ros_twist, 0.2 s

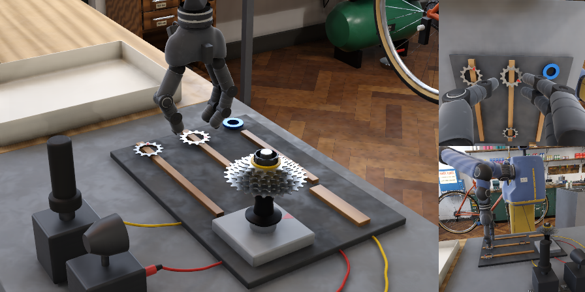R 761 -465 64, -1 0 -100, -99 15 1, 46, tips 0 -39 177, 15 30 178, -15 30 178. Camera 1470 461 630, -56 -68 -47, -78 63 1

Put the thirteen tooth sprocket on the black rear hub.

twist: {linear: {x: -0.004, y: -0.017, z: -0.014}, angular: {x: 0.00, y: 0.00, z: 0.00}}
gripper: {position: 0.039}
thumb: {thumb_x: 0.000, thumb_y: 0.003, thumb_z: -0.010}
index: {index_x: 0.000, index_y: -0.018, index_z: -0.008}
middle: {middle_x: 0.000, middle_y: -0.015, middle_z: -0.008}
